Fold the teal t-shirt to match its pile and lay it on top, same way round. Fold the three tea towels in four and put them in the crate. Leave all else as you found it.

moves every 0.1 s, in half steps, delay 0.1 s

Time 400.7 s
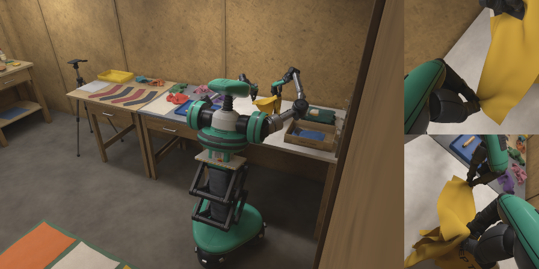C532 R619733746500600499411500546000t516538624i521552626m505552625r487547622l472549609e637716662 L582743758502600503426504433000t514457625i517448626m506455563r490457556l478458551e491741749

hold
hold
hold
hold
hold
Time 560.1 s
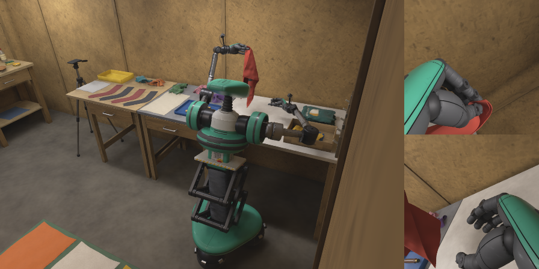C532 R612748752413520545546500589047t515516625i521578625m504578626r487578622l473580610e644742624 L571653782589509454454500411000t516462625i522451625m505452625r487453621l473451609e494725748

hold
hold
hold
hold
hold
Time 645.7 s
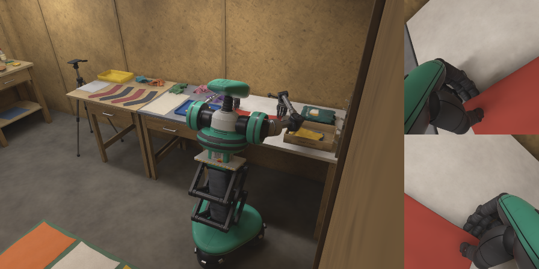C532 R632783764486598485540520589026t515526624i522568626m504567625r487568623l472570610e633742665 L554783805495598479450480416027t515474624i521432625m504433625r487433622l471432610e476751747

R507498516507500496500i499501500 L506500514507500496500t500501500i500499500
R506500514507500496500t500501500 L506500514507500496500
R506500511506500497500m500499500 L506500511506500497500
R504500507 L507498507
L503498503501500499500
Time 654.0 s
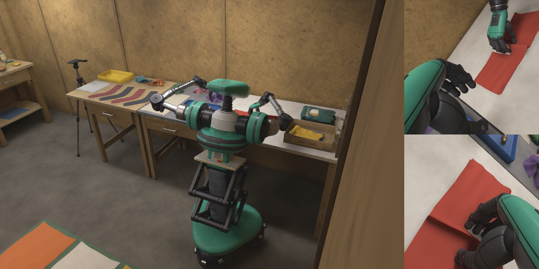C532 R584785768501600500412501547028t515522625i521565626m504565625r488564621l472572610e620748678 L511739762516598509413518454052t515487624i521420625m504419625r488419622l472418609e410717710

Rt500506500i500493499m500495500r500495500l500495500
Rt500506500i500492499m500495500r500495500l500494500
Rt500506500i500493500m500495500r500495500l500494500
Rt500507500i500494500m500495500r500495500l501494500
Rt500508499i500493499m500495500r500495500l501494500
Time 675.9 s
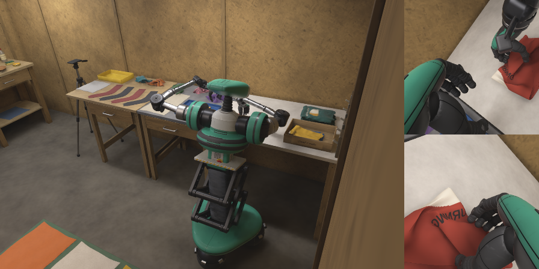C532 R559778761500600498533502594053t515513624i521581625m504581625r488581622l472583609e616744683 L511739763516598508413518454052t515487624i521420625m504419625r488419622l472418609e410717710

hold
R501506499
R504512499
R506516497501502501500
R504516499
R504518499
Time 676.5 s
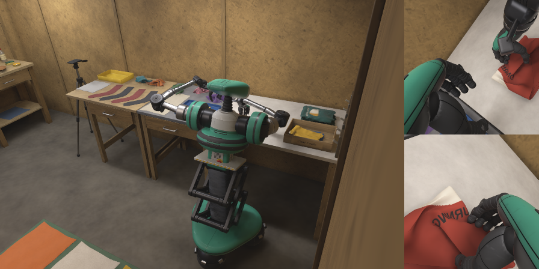C532 R560780761499600499534501594053t515513624i521581625m504581625r488581622l472583609e617745682 L511739763516598508413518454052t515487624i521420625m504419625r488419622l472418609e410717710

R504516499
R503510500
hold
hold
hold
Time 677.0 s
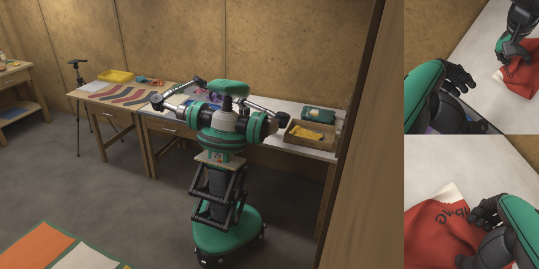C532 R561783761499600499534501594053t515513624i521581625m504581625r488581622l472583609e617747682 L511739762516598508413518454052t515487624i521420625m504419625r488419622l472418609e410717710

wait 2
R500502500
R500504500
R500506497
R500506497
R500506500
R500504500
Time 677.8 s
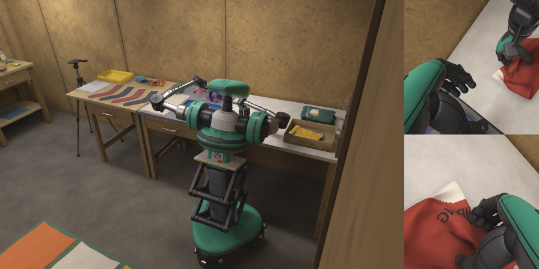C532 R561784761499600499534501594053t515513624i521581625m504581625r488581622l472583609e617747681 L511739762516598508413518454052t515487624i521420625m504419625r488419622l472418609e410717710

R500504500
R501504499
R500504500
hold
hold
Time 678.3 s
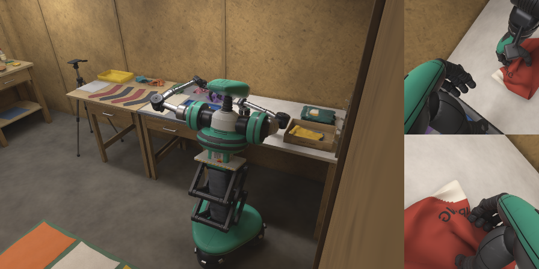C532 R561785761499600499534501594053t515513624i521581625m504581625r488581622l472583609e617747681 L511739762516598508413518454052t515487624i521420625m504419625r488419622l472418609e410717710

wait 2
R500504497500500500500
R500504497503500500500
R500504497504500499500
R500506500
hold
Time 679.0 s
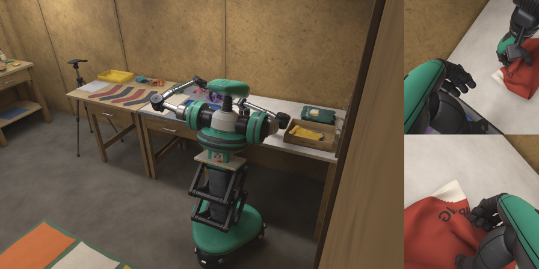C532 R561785761500600502534498594053t515513624i521581625m504581625r488581622l472583609e617748681 L511739762516598508413518454052t515487624i521420625m504419625r488419622l472418609e410717710

hold
Ri499499501
hold
Rt500501501
Rm501500501
hold
Ri500500499
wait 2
Rm500501500
R500506497t500494499i501506500m500507500r500506500l500506500
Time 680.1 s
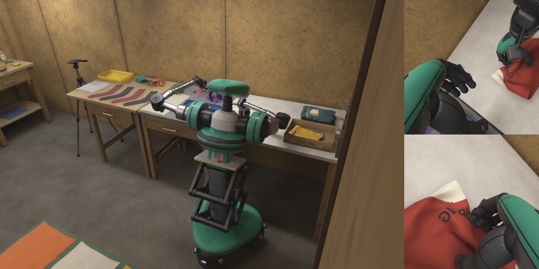C532 R561785761500600502534498594053t515513625i520580625m505581625r488581622l472583609e617748681 L511739762516598508413518454052t515487624i521420625m504419625r488419622l472418609e410717710

R499506496t500487499i501512500m500514500r500511500l501508499
R499504493t500479498i500516500m500522499r500515500l501510497
R499504493t501475497i500517500m500528498r500516500l500512495
R499504493t501477495i500517497m499527497r500510500l499511495
R497504494t500491499i500512497m499519497r500508500l500507497
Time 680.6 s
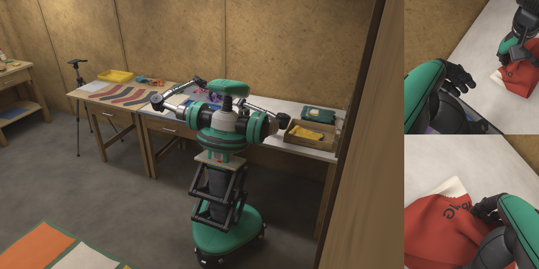C532 R560785759500600502534498594096t515487622i521603625m504609624r488601622l472599605e618748680 L511739762516598508413518454052t515487624i521420625m504419625r488419622l472418609e410717710

R497504494t500500501i500507497l500504498
R497502494t500506503i500502499m500493502
R499502493t500506502i500498500m500488503
R499504493t500505502i500495502m500488503
R499506493t500505502i500493503m500491502
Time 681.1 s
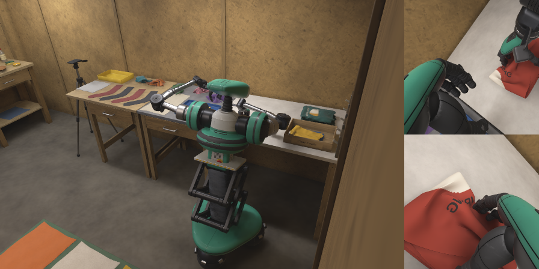C532 R560785758500600502534498594096t515488623i521607623m504609624r487604622l472603603e618749680 L511739762516598509413518454052t515487624i521420625m504419625r488419622l472418609e410717710

R499506493i500492503m501493501
R497506492t499503501i500492502m501493501
R497506492i499493502m501494501
R497508492i499494501
R497506492i499495501
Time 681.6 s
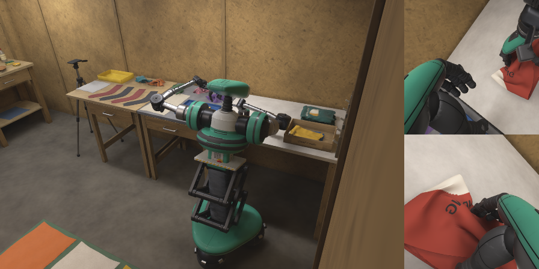C532 R559785756500600502534498594095t515491624i521599626m504603625r487604622l472603603e618749680 L511739762516598508413518454052t515487624i521420625m504419625r488419622l472418609e410717710

Ri500495501
R497506494t500499500i500496501
Ri500496501m500499500
hold
Ri500496501
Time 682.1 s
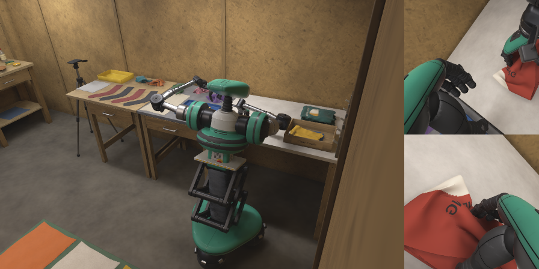C532 R559785756500600502534498594094t514490624i521597626m504602625r487604622l472603603e618749679 L511739762516598508413518454052t515487624i521420625m504419625r488419622l472418609e410717710

Rt501499500m499500500
Rm500501501
R501506496497496500500
R504506493497490500500m500501500
R510504490497480500500
R516504487499472501500i500497500m500501499
R518504484499466501500
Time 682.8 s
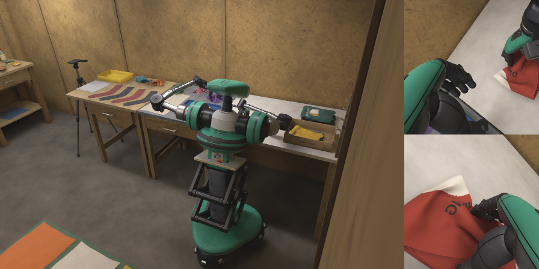C532 R560785754501600502525498597096t516489624i521597627m504603626r488604622l472603603e622749676 L511739762516598508413518454052t515487624i521420625m504419625r488419622l472418609e410717710

R517504483499466501500
R517504483499464501500
R517504483499464501500t499501500i500496501
R517504483499464501500
R517504483499464501500i500495501
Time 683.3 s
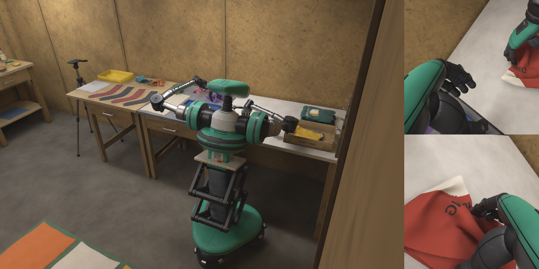C532 R564785750500600502494498600096t516490624i521597626m504604625r488604622l472603603e630749667 L511739762516598508413518454052t515487624i521420625m504419625r488419622l472418609e410717710

R518504484500464500500
R518504484500466500500
R518504484499466499500
R518504484497464500500i500496501
R518502484499464501500t499501500
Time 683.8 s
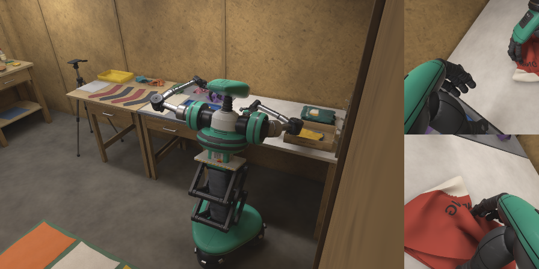C532 R568785747500600501465499594095t515490623i521595627m504604625r488604622l472603603e635748660 L511739762516598508413518454052t515487624i521420625m504419625r488419622l472418609e410717710

R517504483499464501500
R517504483500464500500t499501500
R517504486500464500500
R518504484500466500500t500501499i500498500
R518504484499466499500t500502500
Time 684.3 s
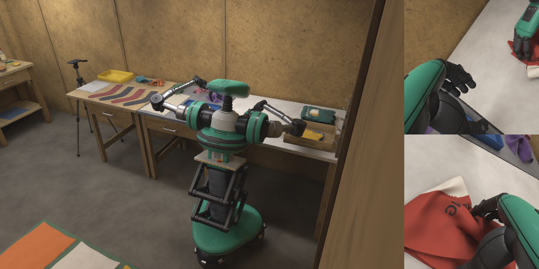C532 R572785743499600501437498578093t515491623i521594627m504604625r488604622l472603603e637747655 L511739762516598508413518454052t515487624i521420625m504419625r488419622l472418609e410717710

R518504484499464499500t500503500
R518502484499464501500
R518502484499464501500i500497501
R518504484500464500500i500497501
R514504486500468500500t500500501
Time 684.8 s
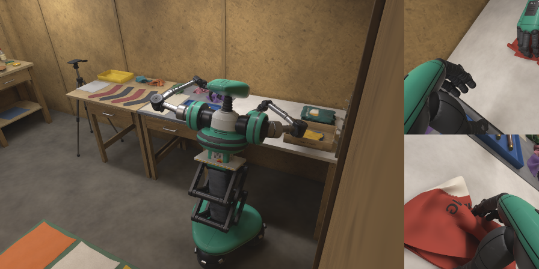C532 R577785739499600500417499555090t515494623i520594627m504604625r488604622l472603603e637748654 L511739762516598508413518454052t515487624i521420625m504419625r488419622l472418609e410717710

R511504489499476499500i500498500
R507504493499484499500t501500500i500499500
R504504496i501500500
hold
R501504499500498500500i501500500
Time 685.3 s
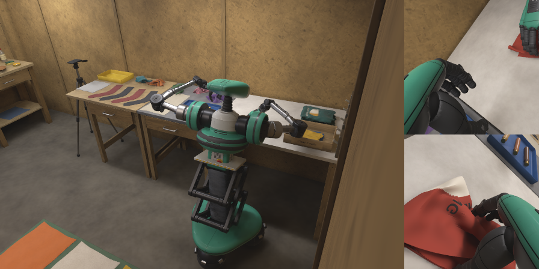C532 R579785737499600500409499542090t516494624i520595627m504604625r488604622l472603603e637748654 L511739762516598508413518454052t515487624i521420625m504419625r488419622l472418609e410717710

hold
hold
hold
hold
Ri501500500
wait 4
Ri500499500
hold
Rt499500500
Ri500498501
hold
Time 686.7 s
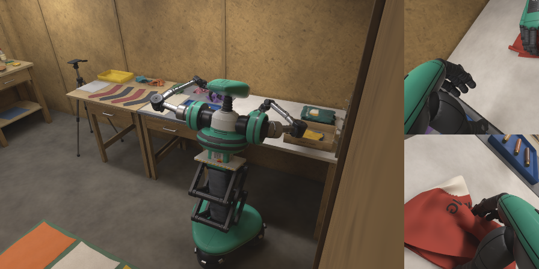C532 R579786737499600500409499541090t516494624i521595627m504604625r488604622l472603603e637749655 L511739762516598508413518454052t515487624i521420625m504419625r488419622l472418609e410717710

hold
Ri500499500
Ri500500499
Ri500501499
hold
Ri500498501
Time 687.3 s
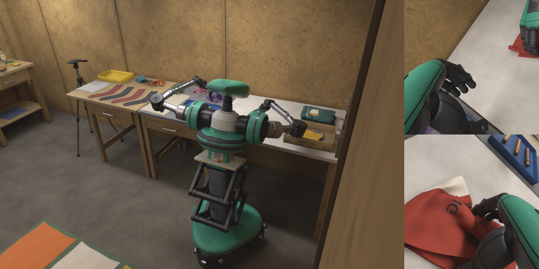C532 R579786737499600500409499541091t515494624i521596626m504604625r488604622l472603603e637749655 L511739762516598508413518454052t515487624i521420625m504419625r488419622l472418609e410717710

Ri500497501
hold
Rt500499500i500499500
hold
hold
Rt501500500
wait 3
Ri501498501
hold
hold
Ri500499500
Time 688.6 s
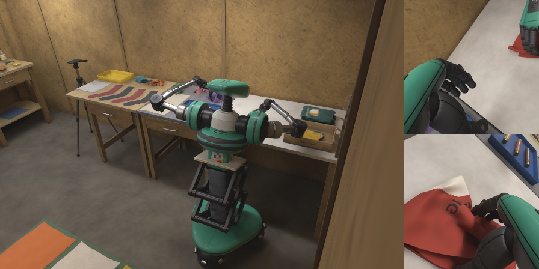C532 R579785737499600500409499541091t516494624i521595627m504604625r488604622l472603603e637749655 L511739762516598508413518454052t515487624i521420625m504419625r488419622l472418609e410717710

Ri500500499
Ri500501499
hold
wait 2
Ri500499501
Ri500498501
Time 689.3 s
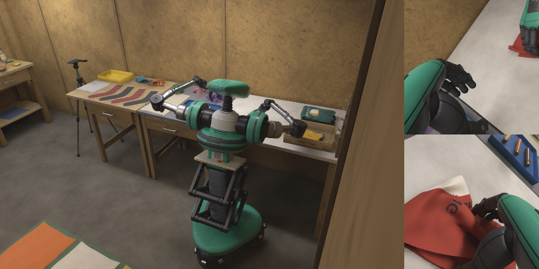C532 R579786737499600500409499541091t516494624i521596626m504604625r488604622l472603603e637748655 L511739762516598508413518454052t515487624i521420625m504419625r488419622l472418609e410717710

Ri500497501
hold
Ri500498500
Ri500499500
hold
Rt500500499
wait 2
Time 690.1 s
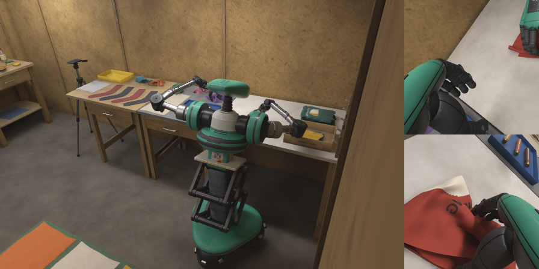C532 R579786737499600500409499541091t516494623i521595627m504604625r488604622l472603603e637749655 L511739762516598508413518454052t515487624i521420625m504419625r488419622l472418609e410717710

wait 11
Rt501501500
hold
hold
Rt501500501
Ri501498501
hold
hold
Ri500499500
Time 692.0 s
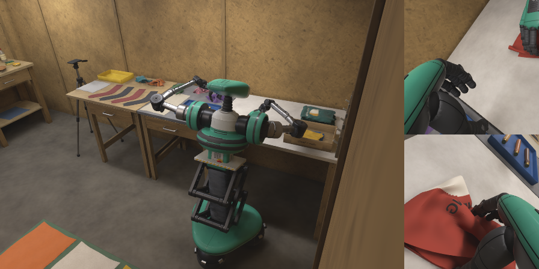C532 R579785737499600500409499541091t517494623i521595627m504604625r488604622l472603603e637749654 L511739762516598508413518454052t515487624i521420625m504419625r488419622l472418609e410717710

Ri500500499
Ri500501499
Ri500502499
Ri500500501
Ri500498501
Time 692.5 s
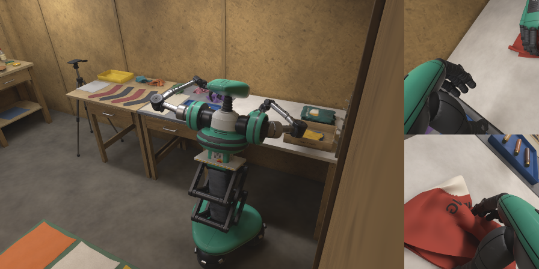C532 R579786737499600500409499541092t517494623i521597626m504604625r488604622l472603603e637749655 L511739762516598508413518454052t515487624i521420625m504419625r488419622l472418609e410717710

Ri500499500
hold
Ri501501499
hold
Ri500498501
Ri500498501
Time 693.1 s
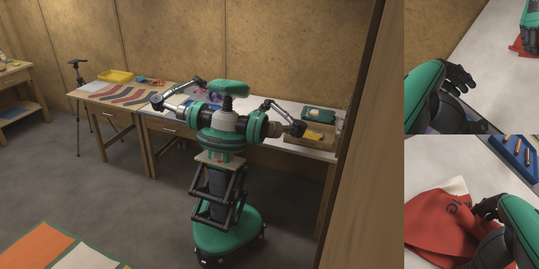C532 R579786737499600500409499541092t517494623i521597626m504604625r488604622l472603603e637749655 L511739762516598508413518454052t515487624i521420625m504419625r488419622l472418609e410717710

Ri500497501
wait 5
Ri500498500
hold
hold
Rt501500500i500497501
Ri499496501
hold
Ri500497500
hold
Rt501501500
Ri500496501
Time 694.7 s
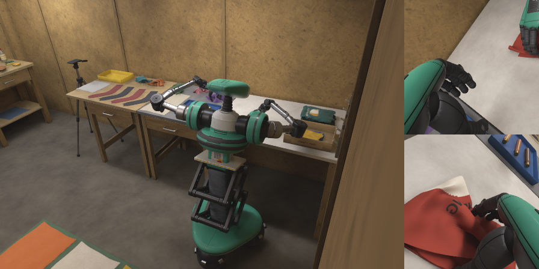C532 R579786737499600500409499541090t517494623i521595627m504604625r488604622l472603603e637749655 L511739762516598508413518454052t515487624i521420625m504419625r488419622l472418609e410717710

hold
hold
Ri500497500
Ri500498500
hold
Ri500496501
hold
hold
Ri500498500
hold
hold
Ri500497501
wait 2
Ri500499500
